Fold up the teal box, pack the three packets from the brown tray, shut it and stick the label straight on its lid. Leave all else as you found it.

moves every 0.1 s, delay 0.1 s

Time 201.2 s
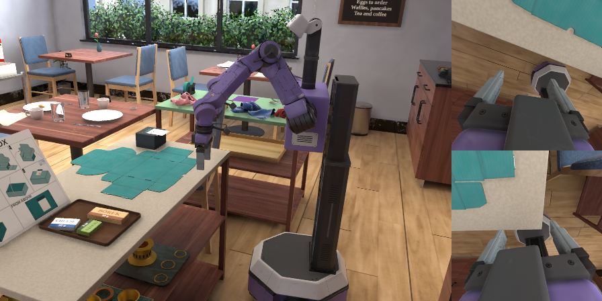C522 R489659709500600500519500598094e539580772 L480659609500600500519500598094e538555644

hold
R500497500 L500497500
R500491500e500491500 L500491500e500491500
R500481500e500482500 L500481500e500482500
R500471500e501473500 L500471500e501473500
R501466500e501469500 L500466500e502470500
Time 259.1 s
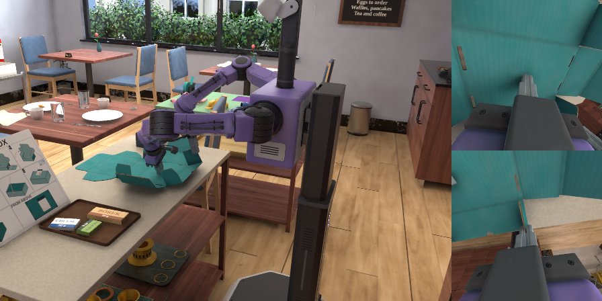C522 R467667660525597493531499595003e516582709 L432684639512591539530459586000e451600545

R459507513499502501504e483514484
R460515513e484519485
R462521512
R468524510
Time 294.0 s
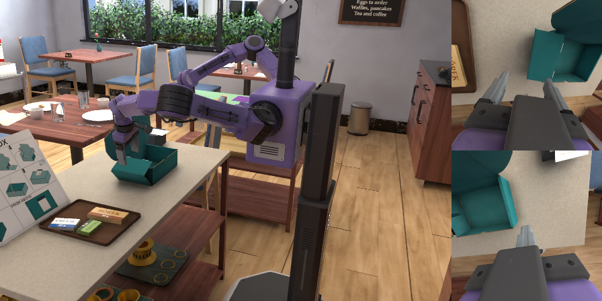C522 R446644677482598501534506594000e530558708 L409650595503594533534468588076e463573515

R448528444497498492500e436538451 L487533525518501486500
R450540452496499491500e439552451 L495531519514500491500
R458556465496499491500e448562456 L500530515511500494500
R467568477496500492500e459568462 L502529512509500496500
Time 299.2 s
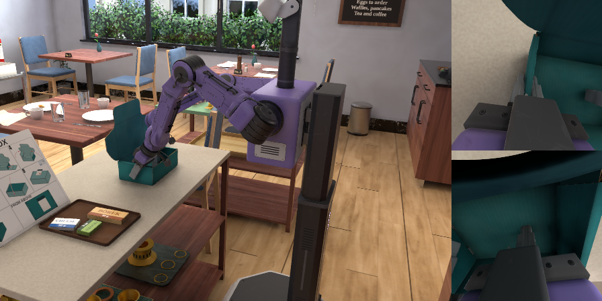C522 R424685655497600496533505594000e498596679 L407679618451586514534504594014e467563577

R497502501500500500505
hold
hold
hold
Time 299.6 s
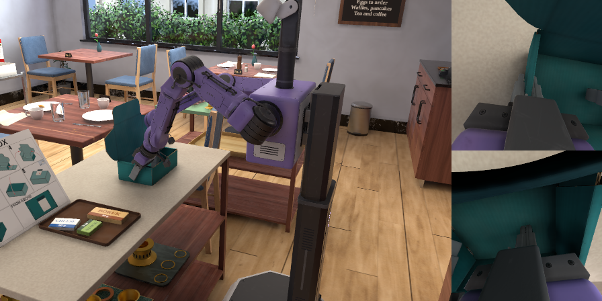C522 R423685655498600496533505594000e498596679 L407680618452586515534502594013e467563576

L499498501499500501508
L499499501499500501500
L499502501497500502500
L499505501496499502500
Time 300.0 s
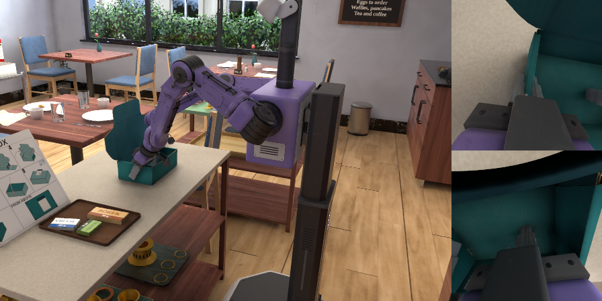C522 R423684655497600496533505594000e498596679 L407679618452586515534503594013e467563576

L499508501
L500509501497498502508
L500510501
L500512501498499501508
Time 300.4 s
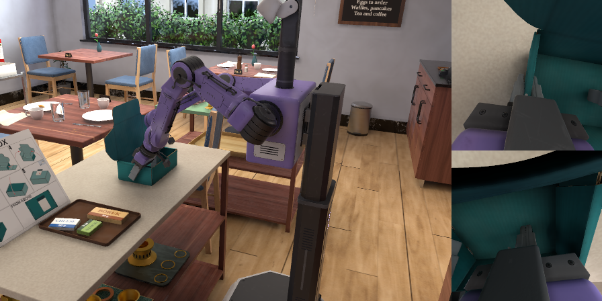C522 R423685655497600496533505594000e498596679 L407680618451586513534505594014e467563577

L500513501
L500513502498500501508
hold
L499511502499500502508
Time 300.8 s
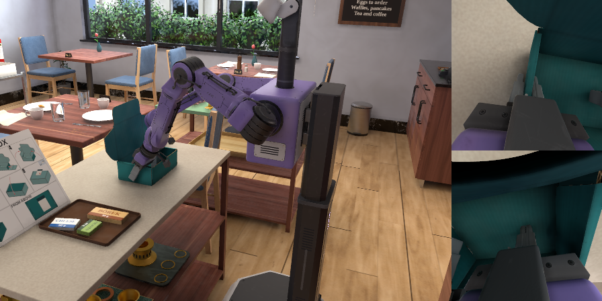C522 R423685655497600496533505594000e498596679 L407681617452587511533506594016e467564578

hold
hold
hold
L499510501500500502507
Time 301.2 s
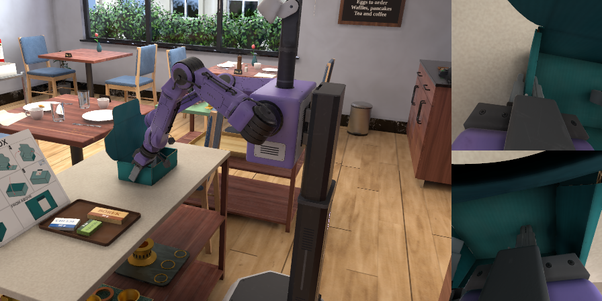C522 R423685655497600496533505594000e498596679 L407681617452587511533506594016e467564578

L498511500
hold
L498512500499500503500
L498513500
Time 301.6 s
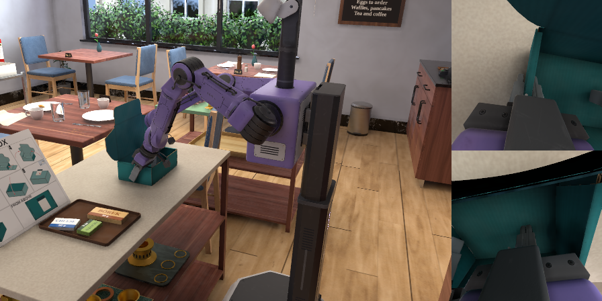C522 R423685655497600496533505594000e498596679 L407681617453587511533505594015e467564578

hold
hold
hold
hold
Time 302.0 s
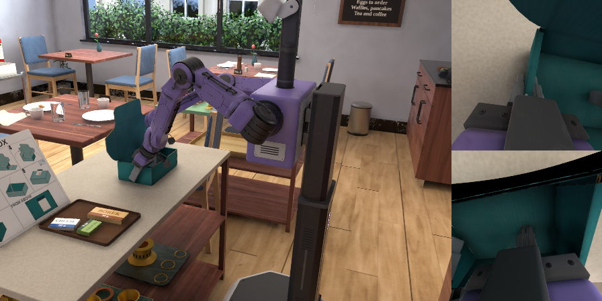C522 R423685655497600496533505594000e498596679 L407681617453587512532504595015e467564578

hold
L498513501497501504510
L498513501497501504505
hold
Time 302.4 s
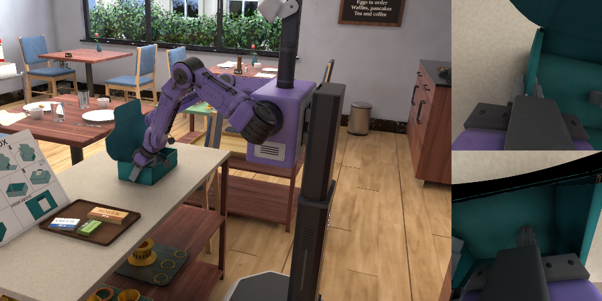C522 R423685655497600496533505594000e498596679 L407682617453587512531504595025e467564578

hold
hold
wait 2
L497513500495503505500
L497513499493503506500
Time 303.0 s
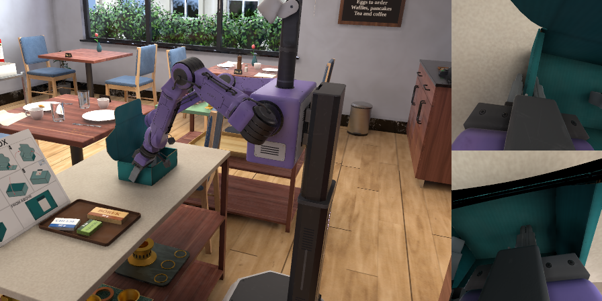C522 R423685655497600496533505594000e498596679 L407682617453587511530504595020e467565578

L497513498491503506500
L497513498491503506500
L497513499492503506500
L497512500494503506500
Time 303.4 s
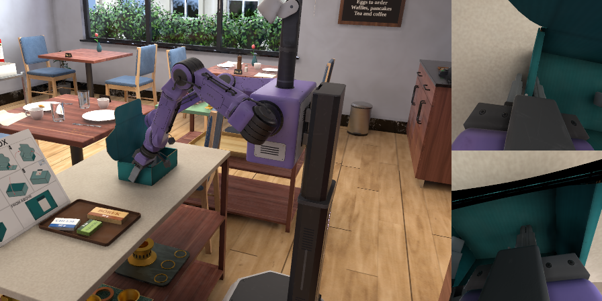C522 R424685655497600496533505594000e498596679 L407682616452587506531510594021e467565578

hold
hold
R498504500499500499500 L497508501501499503507
R497506500 L498504503505498502500
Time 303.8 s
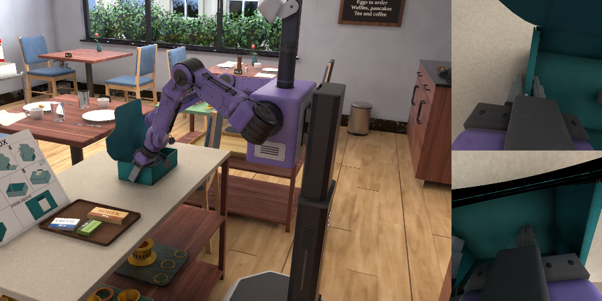C522 R424685655497600496533505594000e498596679 L407682616451587505534514593021e467565579

L498499504507498501500
L499493505508498500500
L499483504507499498500
L498470504504499495500e492484466
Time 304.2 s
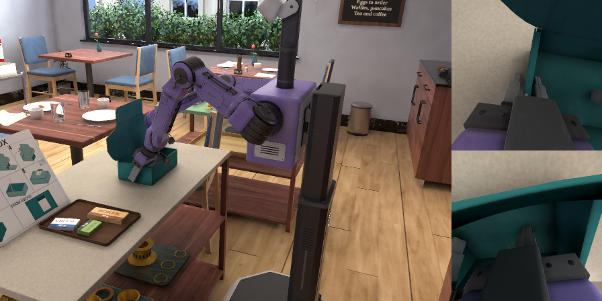C522 R424685655498600495533505594000e498597679 L408681617452587510533507594028e467564578

R498506500 L498454504500499488500e481488441
R498504500 L501443499496499480500
R498492500 L506438486494500476500
R498478500 L512439471495501477500
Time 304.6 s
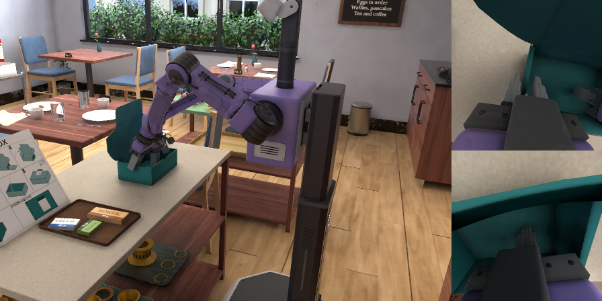C522 R423685655498600495533505594000e498597679 L407667618462592510531503595028e464560564

R499456500 L518446454498501483500e506482431
R502438502 L522453443501501490500e515479427
R511429509500500502500 L523460438503500494500e521481426
R520430518501500503500 L521467440503500497500e524485430
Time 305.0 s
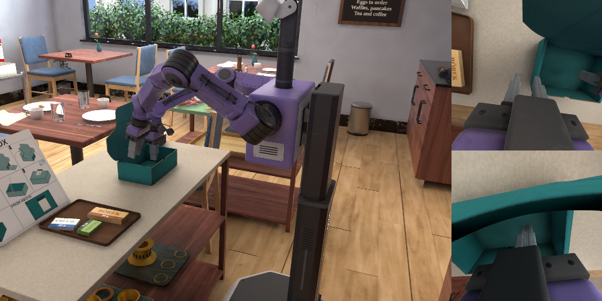C522 R423672655498600495533506594000e499589681 L413650605479597509533499595028e465555543

R533441532502500505500 L517475451503500497500
R544453544502500507500e550445552 L513481462
R553464552502500508500e560453556 L509489477
R556470555502500509500e567461555 L506494488
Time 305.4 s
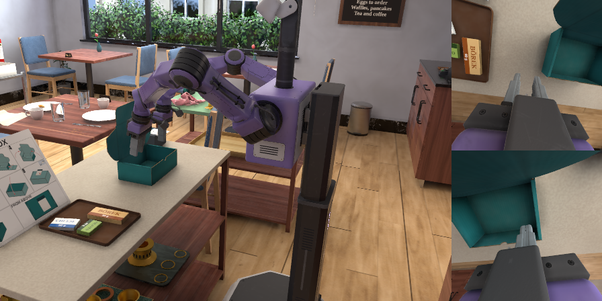C522 R432654665491600497533506594000e508571692 L418642590481597512533494594028e472551523

R555473552502501509500e568469548
R550476548502501508500e566477540
R542480539502501506500e557486531
R533485530502500504500
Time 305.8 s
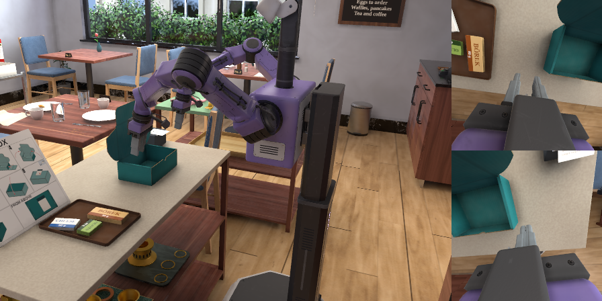C522 R448645682481598499533508594000e528560709 L419641588482598512533494594028e474551520

R521491519
R511496510501500501500
hold
hold
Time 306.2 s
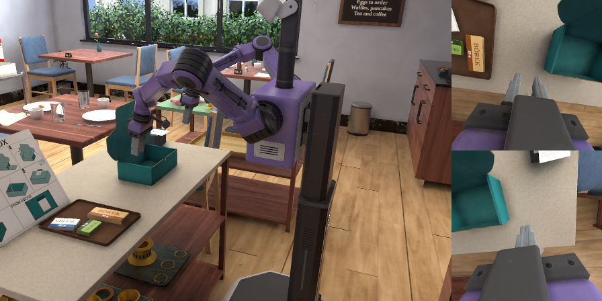C522 R454642688478598500533508594000e540558715 L419641588482598512533494594028e474551520

hold
L500500500
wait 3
L501500499
hold
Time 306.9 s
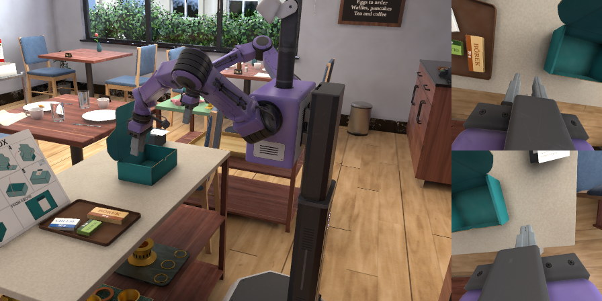C522 R454642688478598500533507594000e540558715 L419641588482598512533495594028e474551520

hold
hold
L500500500
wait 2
B504500504
B515500515
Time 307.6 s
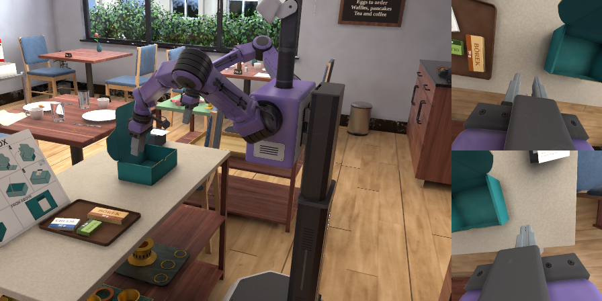C522 R454642688478598500533507594000e540558715 L419641588482598512533495594028e475551520

B526501526
L496502500 B529501530
B520500520
L500500500
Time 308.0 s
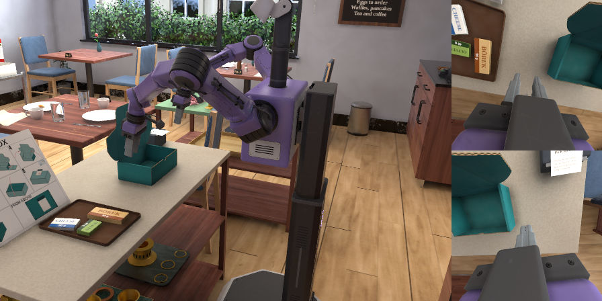C522 R442642685478598499528508596000e526558716 L413641582481598511527495596028e472551518

L506496500
hold
hold
hold
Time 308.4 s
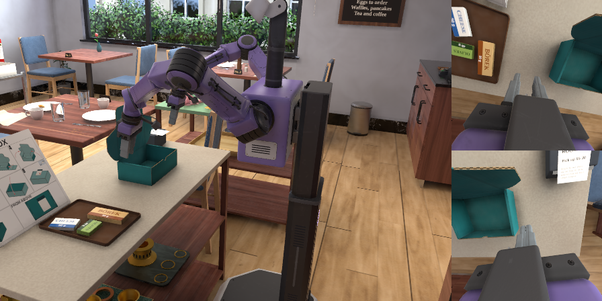C522 R440642684478597499526507596000e522558717 L412640581481598511526495596028e471551517

hold
hold
hold
hold
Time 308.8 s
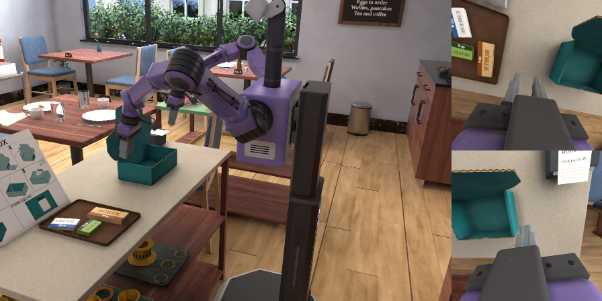C522 R438643684478598499527507596000e523558717 L410641581481598511526494596028e471551518

hold
hold
hold
hold
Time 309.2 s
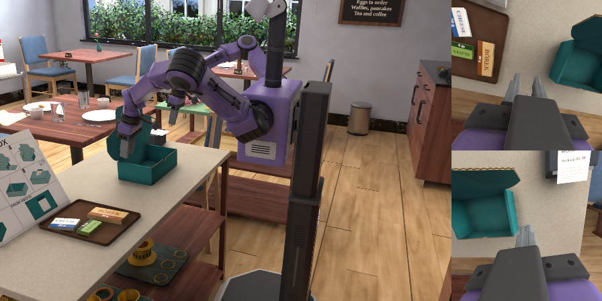C522 R439642684478598499527507596000e523558717 L411641581481598511526495596028e471551517

L493501490500507500540
L483504479499515500540
L469508464499526501540
L461511453498533501536
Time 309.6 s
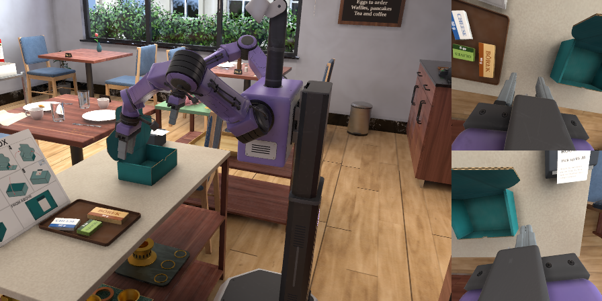C522 R439642684478598498527508596000e523558717 L410641579482598511531495595058e470553515

L455512445498539501500e491545467
L453513441497541501500e490545474
L452513439497543501500
L452514438497543502500
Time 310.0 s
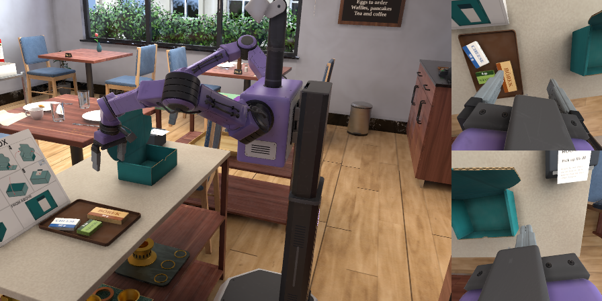C522 R439642684478598499526507596000e523558717 L397644564486598516564496577094e468565506

L452514438497543502500
L452513439498543502500
L453512441498541502500
L456511445498539501500
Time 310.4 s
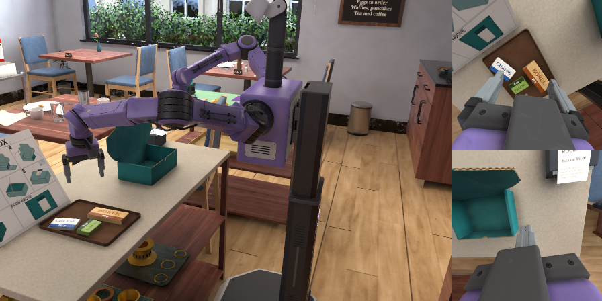C522 R439642684478598499527507596000e523558717 L383649544494598518592498540094e463576505

L462510454498533502500
L471508465498526502500
L482505479499517502500
L490502490499509501500
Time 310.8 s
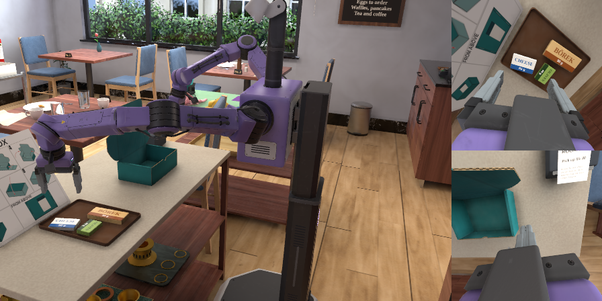C522 R439642684478598499527507596000e523558717 L372652527500598518600499503094e455585514

hold
hold
hold
hold
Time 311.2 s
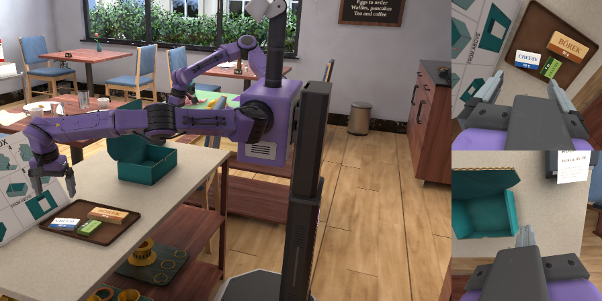C522 R439642684478598499526507596000e523558717 L369652524501598518600500495094e452588518

L501513503
L502528505
L503546508
L503556509
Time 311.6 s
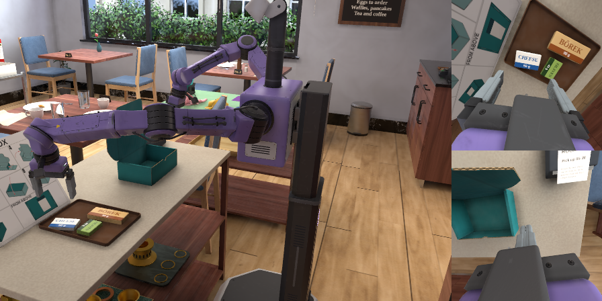C522 R439642684478598499526507596000e523558717 L369655525501598517600500495094e452589518

L502556510
L502550509
L501540507
L501533506
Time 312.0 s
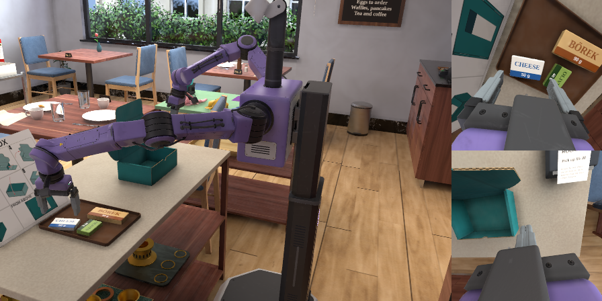C522 R439642684478598499527507596000e523558717 L370672528501598517600500495094e450595520

L501526505
L501521504
L501514502
L500508501500500500495
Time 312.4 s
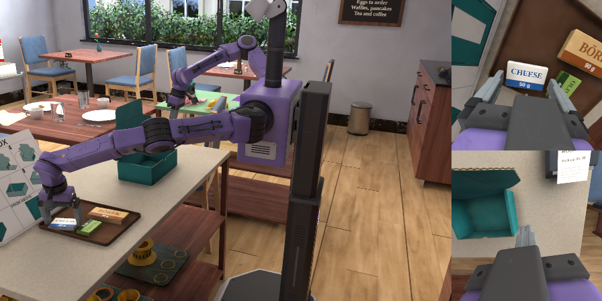C522 R439642684478598499527507596000e523558717 L370681530501598517600500495094e449601522

hold
hold
L500500500500500500495
L500499500
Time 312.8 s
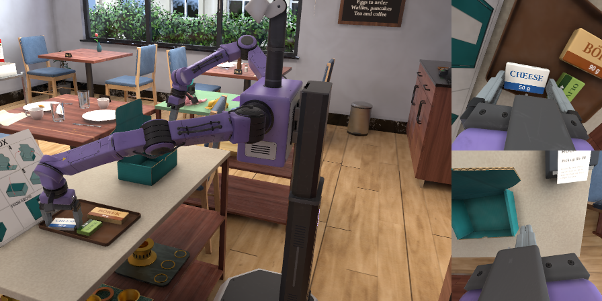C522 R439642684478598499527507596000e523558717 L370683530501598517600500495089e449602523

L500499500500500501495
hold
hold
L500498500500500500500
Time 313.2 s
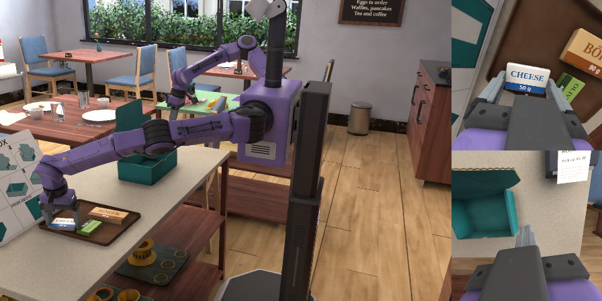C522 R439642684478598499527507596000e523558717 L370683530501598517600500495084e449602523

L500489500
L500476500e502487491
L501457500e504476485
L502442502500499500500e507468482
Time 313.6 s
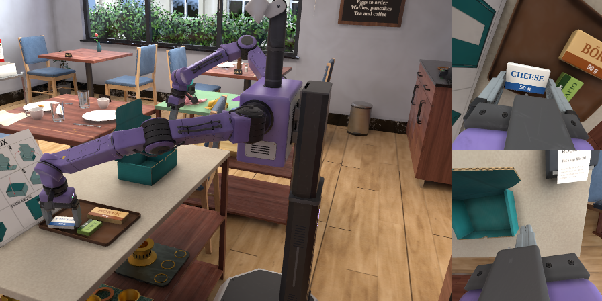C522 R439642684478598499527507596000e523558717 L370681530501598517600500495084e450600522

L509432511500493500500e513457475
L517431523500486500500
L530444540500476499500
L541461554501468499500
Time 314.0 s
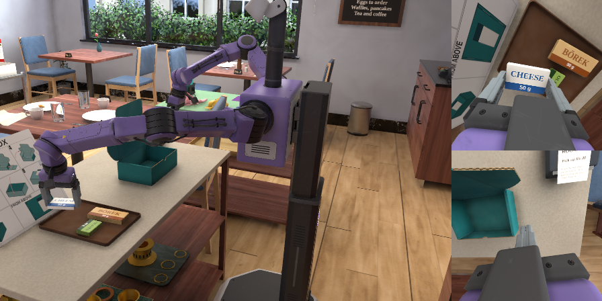C522 R439642684478598499527507596000e523558717 L372663532499599517600501501084e453588515

L549477563501462499500
L552487568501459499500e519464491
L553491569501457499500e514464503
L553492570501457499500e510462515
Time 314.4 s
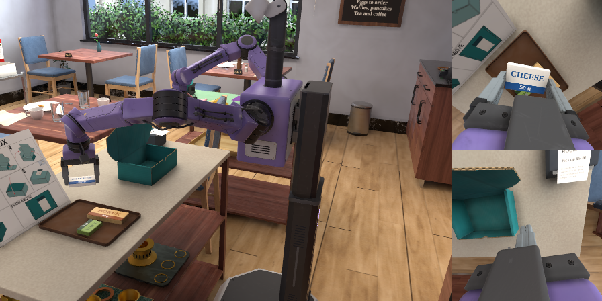C522 R439642684478598499527507596000e522558717 L384652550493598516593501536084e461574508

L553492569501457499500e507457528
L553493569501458499500e506454541
L552495570501461499500e505456552
L549499571501465499500e504460562
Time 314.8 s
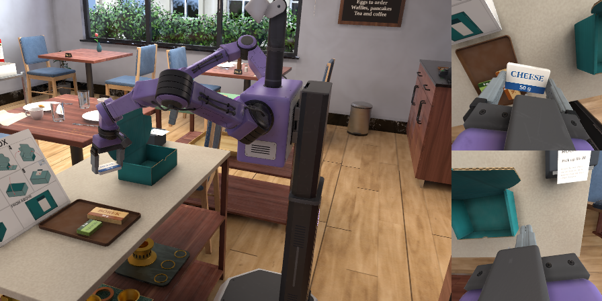C522 R439642684478598499527507596000e523558717 L398650572486598511567501574084e463562515

L545504574501472499500e502469569
L540508576501479499500e500479573
L535513579501487499500e498492573
L531516580e497502571
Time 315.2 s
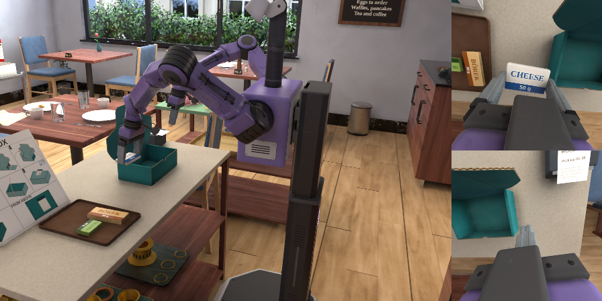C522 R439642684478598499527507596000e522558716 L412650595484598506539501592084e463551535

L528518578e497509567
L525517573e499513562
L521514561e500514551
L516511548e501513539
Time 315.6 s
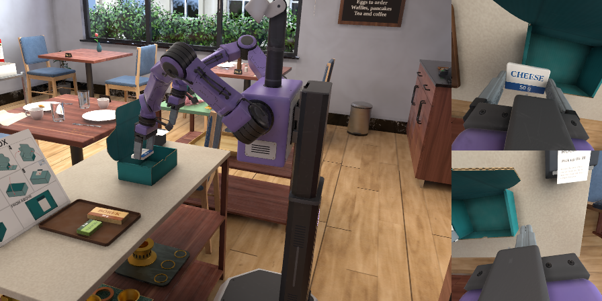C522 R439642684478598499527507596000e523558717 L420655620484599505533500594084e462552557

L510507530e501509524
Le501505512
hold
hold
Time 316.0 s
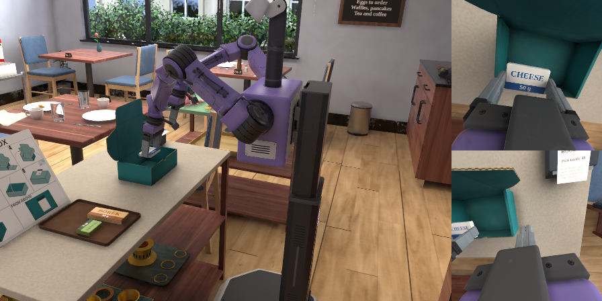C522 R439642684478598499527507596000e523558717 L423658632484599506533500594084e462555567

hold
hold
L499511501500500500490
L498524501
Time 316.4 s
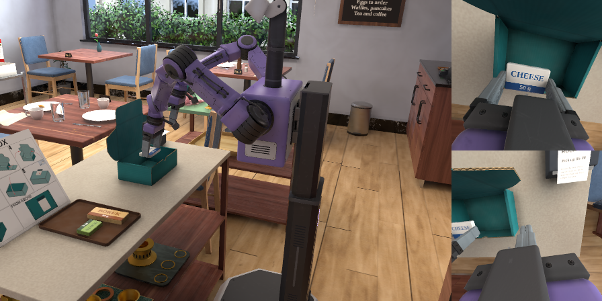C522 R439642684478598499526507596000e523558717 L423658632484598506533500594084e462555567

L498540501
L498549500e490526517
L499550500e490527517
L500545500e492525515
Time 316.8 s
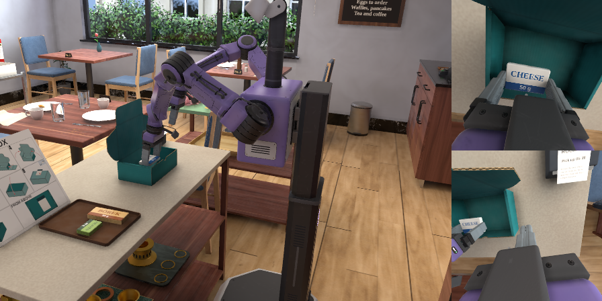C522 R439642684478598499527507596000e523558717 L422669633484599506533500594084e460560571

L500535500e494520512
L501527500e496516510
L500518499e497512507
L500513500e498509505
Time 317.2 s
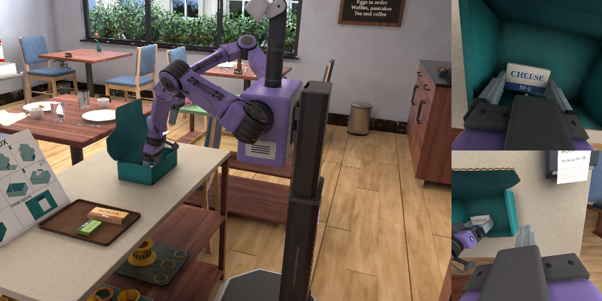C522 R439642684478598499527507596000e523558717 L422681633484599506533500594084e457567575

hold
L500504500500500500510
L500501500500500500509
hold
